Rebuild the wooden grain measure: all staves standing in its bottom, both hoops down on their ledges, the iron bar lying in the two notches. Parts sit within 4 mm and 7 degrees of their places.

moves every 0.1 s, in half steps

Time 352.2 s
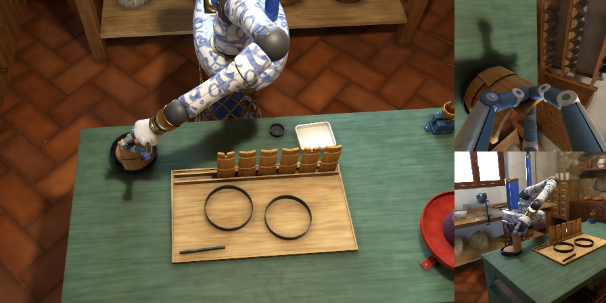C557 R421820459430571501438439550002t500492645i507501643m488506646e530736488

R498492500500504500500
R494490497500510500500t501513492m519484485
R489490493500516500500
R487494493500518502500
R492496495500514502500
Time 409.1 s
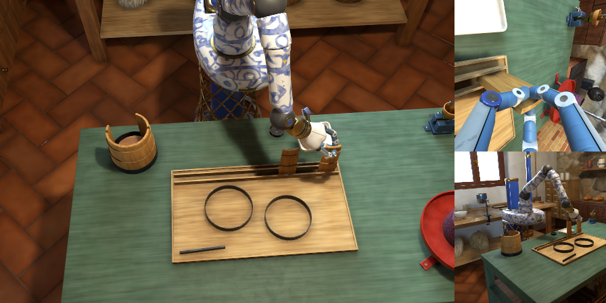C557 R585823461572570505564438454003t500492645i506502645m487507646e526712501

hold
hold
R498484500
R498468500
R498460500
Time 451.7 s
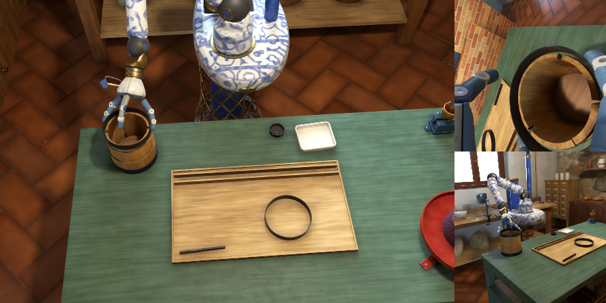C557 R419815477485556418508583555139t500442649i583533640m420530642e435723586

R500510500
R502508500
R502508500
R500510502
R500510500
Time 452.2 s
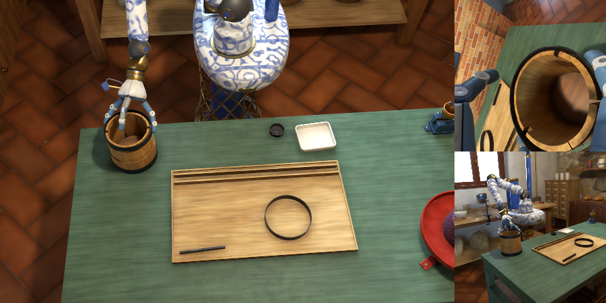C557 R419818478485555418509583555139t500442649i583533640m420530642e434726586

R500510500
R500510498
R500508498502500500500
R500506498
R500508498502500500500
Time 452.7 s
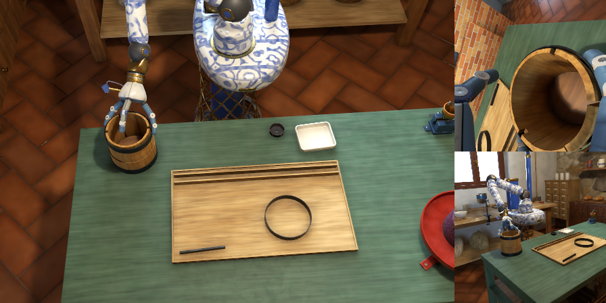C557 R419821477485556419508583555139t500442649i583531640m420529642e433726584

hold
Ri453490508
hold
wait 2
R500500498
R500496498
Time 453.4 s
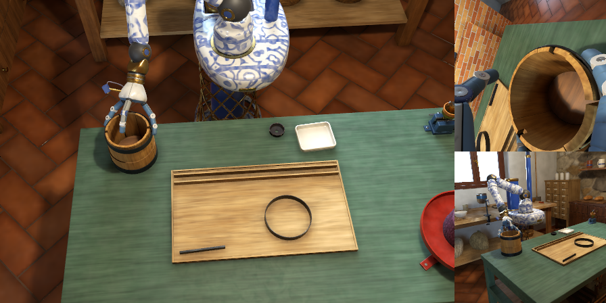C557 R419821477484557419508582556138t500442649i582529640m419528642e433726583

R500490498
R500484500
R500480502
R500480500
R500482500
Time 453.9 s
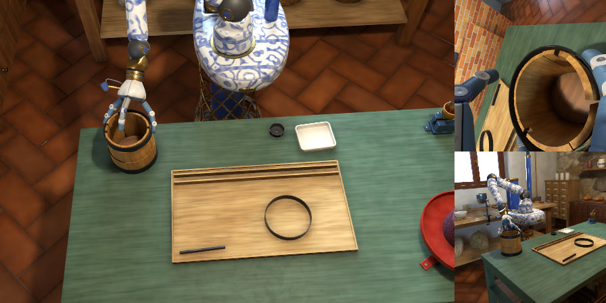C557 R419817477485557419509582556138t500442649i582530640m419528642e434724585

R500482500
R500480500
R500482500
R500486500
R500490500
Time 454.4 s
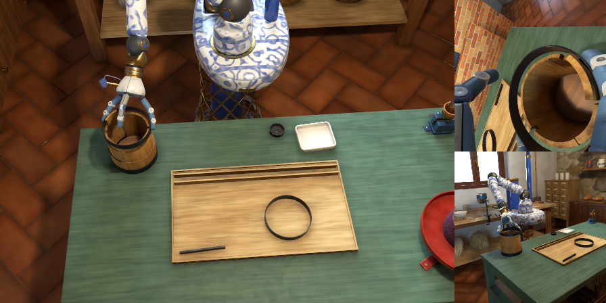C557 R418813477485557419509582556138t500442649i582530640m419528642e436721586

R500494500
hold
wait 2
R500498502
R500498504498500500500
R500502504
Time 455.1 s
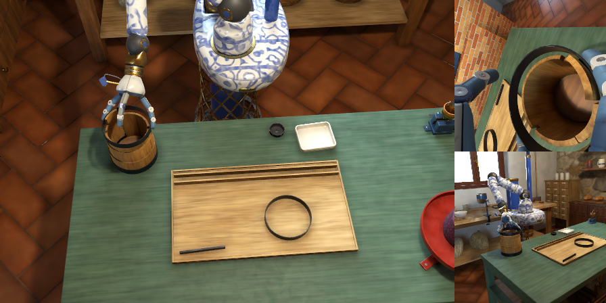C557 R418812478485556418509583555138t500442649i582530640m419528642e437722587

R500506502498500500500
R500508502
R502510502
R502510502
R500510500
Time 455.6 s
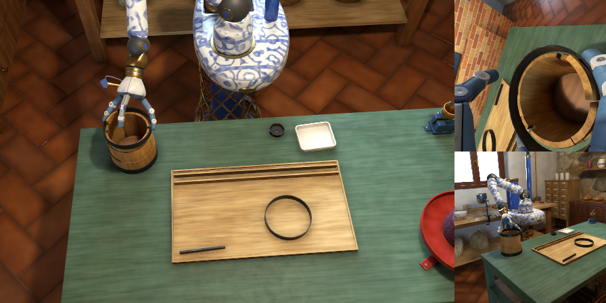C557 R419815478485555418509583555138t500442649i582530640m419528642e435724588

R500510500498500500500e495506494
R500510502e496506496
R500510502e496504498
R500510502e494508499
R500510500
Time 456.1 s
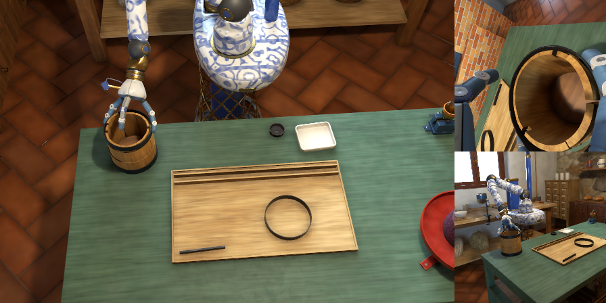C557 R418818478485554418509584554138t500442649i582530640m419528642e434726587

R500510500
R500510500
R500508498502500502500
R500508496
R500506498502500500500
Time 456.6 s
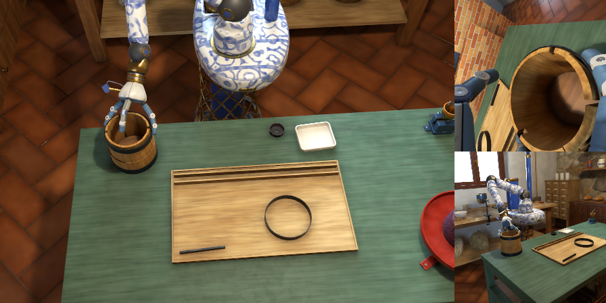C557 R419821477484555418508583554138t500442649i582529640m419528642e432727585

R500506500
hold
R500504500502500500500
hold
Rm548492507
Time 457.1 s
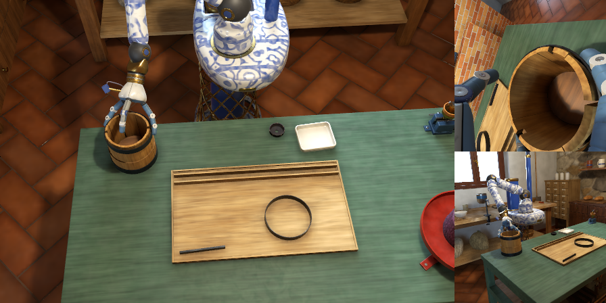C557 R418821478484556419508583556137t500442649i582528641m419527642e433726584

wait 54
R500504500
R500506500502500498500
R500510500504500498500
R500514498504500498500
R500516498504500500500
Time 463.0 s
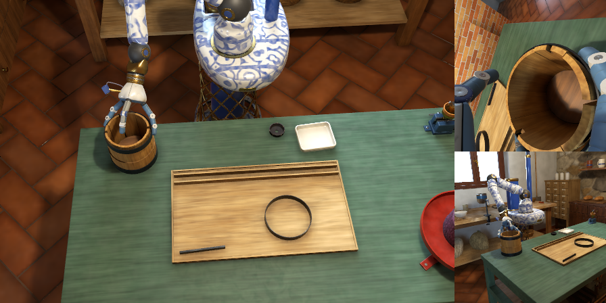C557 R418822478485558420509581558136t500442649i582525641m419525642e433725583

R500498498500500500500
hold
hold
hold
hold
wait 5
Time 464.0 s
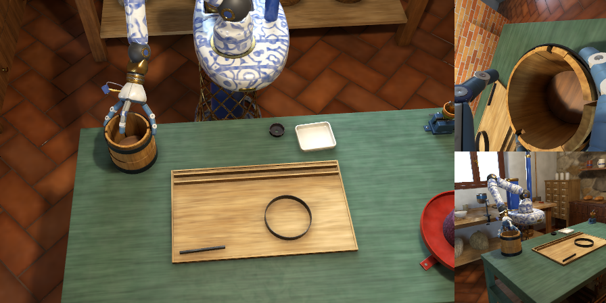C557 R418822477484558420509581558137t500442649i582526641m420526642e433725582

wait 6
R500500500502500498500
R498500500
hold
R498502500502500500500
R498504498
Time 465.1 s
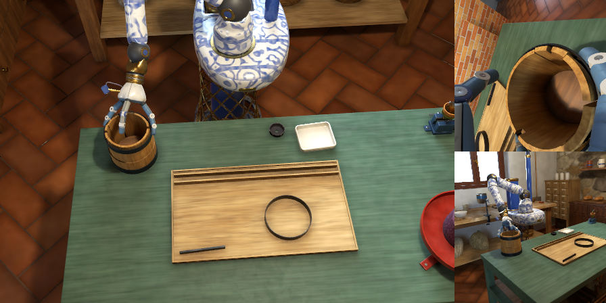C557 R418822478485559421509580559137t500442649i582526641m420526642e433724582

R498508500502500498500
R498512500502500498500
R500514500
R498498500
hold
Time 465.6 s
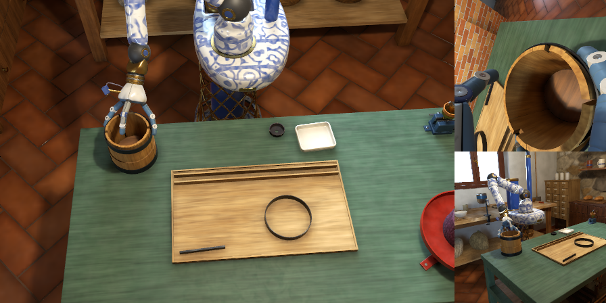C557 R418822478484561422509579560136t500442649i582524641m419526642e433723581

hold
hold
hold
hold
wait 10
R500500498500500500500
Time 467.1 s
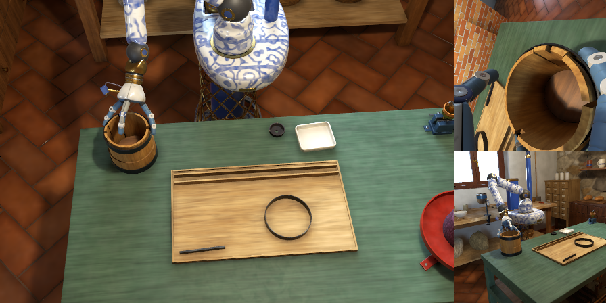C557 R418822478485560422509580560136t500442649i582525641m419526642e433724581

R500498498500500502500
R502496500500500504500
R502494500502498504500
R502494500502498504500
R500494498500500504500
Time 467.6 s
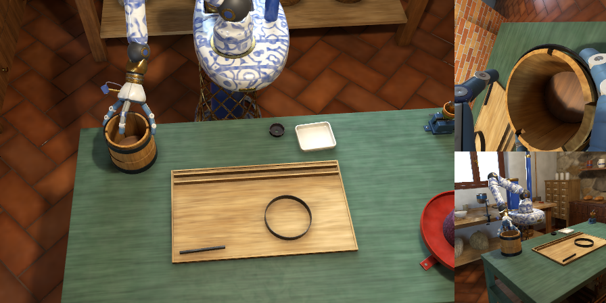C557 R418821477484561422506579561137t500442649i582527641m419526642e434722579

R500496500
hold
hold
hold
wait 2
R500500498
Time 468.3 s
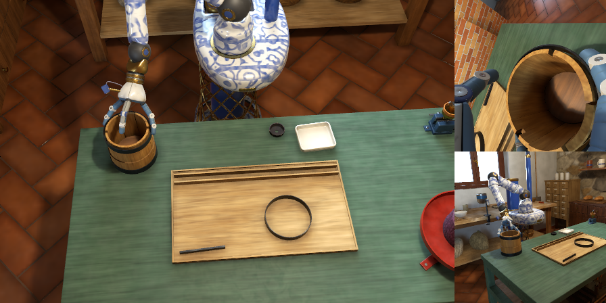C557 R418821477483560422506580560137t500442649i581528641m419526642e434721579

hold
R500502500
R498502500
R498504500
R498504502
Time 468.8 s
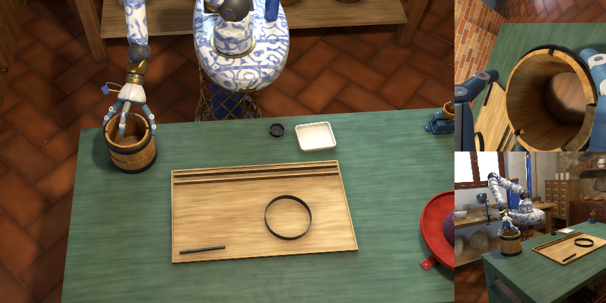C557 R418822477483560422506580560137t500442649i581527641m419525642e434722579

R498506502
R498508502
R498510502i454493507
R500500500
R498498500
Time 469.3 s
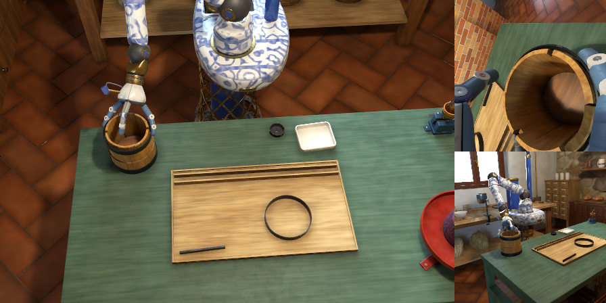C557 R418822477483561422506579561136t500442649i581526641m418524642e434722578

hold
hold
hold
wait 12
R498500502500500500500
R498500502502500500500
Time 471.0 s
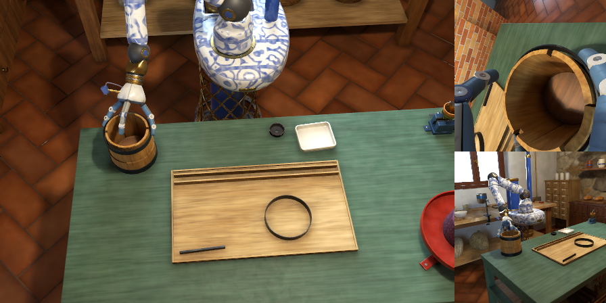C557 R417822477483561422506579561136t500442649i581526641m418524642e434722579

R498498500504500500500
R498498498506500497500
R498498498506500497500
R498496498506500497500
R500496498506500497500
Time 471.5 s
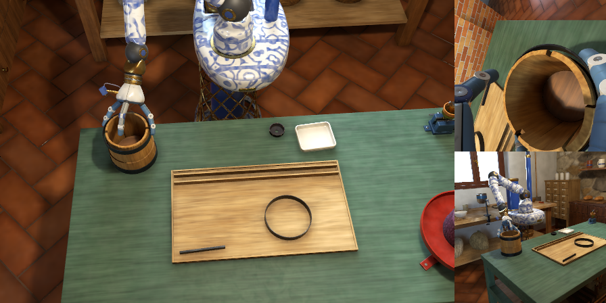C557 R417822477485565425508576564137t500442649i581527641m419525642e435720577

R500496500506500497500
hold
R500498504
hold
R500500504500500498500
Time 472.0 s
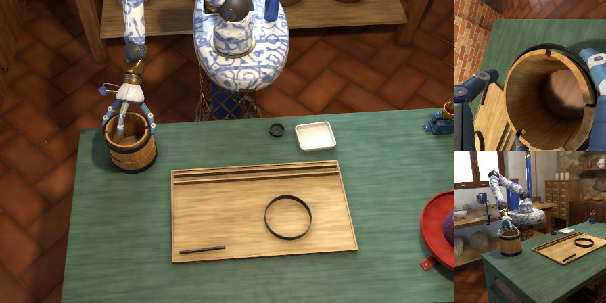C557 R417822477485566426509575565137t500442649i581527641m419526642e435719576

R502502504
R500504504498500498500
R502506502498500498500
R500506502498500498500
R500508502
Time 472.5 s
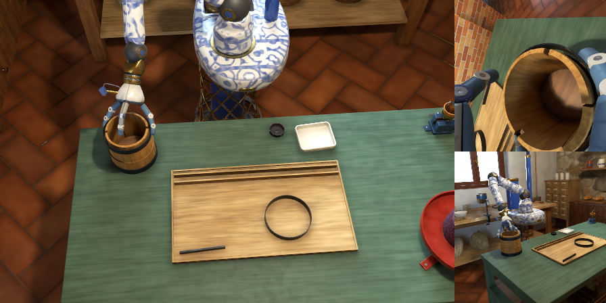C557 R417822477486564425510577564136t500442649i581526641m419525642e434721579

R502510502500500498500
R502512502
R500500500500500500500
R500498502m548496506
hold
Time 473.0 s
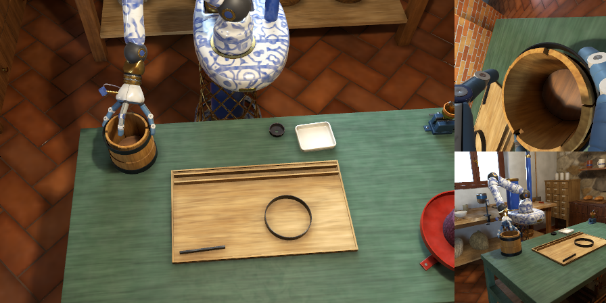C557 R417823477486564425510577564136t500442649i582525641m420523642e434722579

hold
hold
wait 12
R502500502500502498500
R504500502498502498500
R504500502496500498500
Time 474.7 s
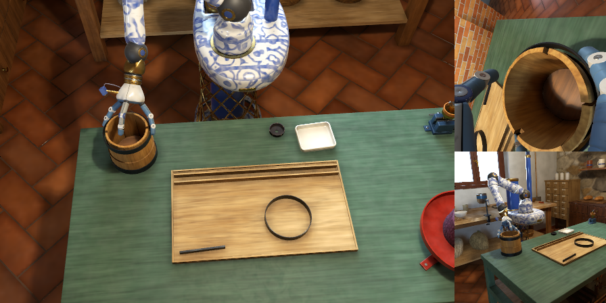C557 R417823478486563424510577563136t500442649i582525641m420524642e434722580

R506502501496500498500
R504504500496500498500
R504506500
R502508502
R504510502
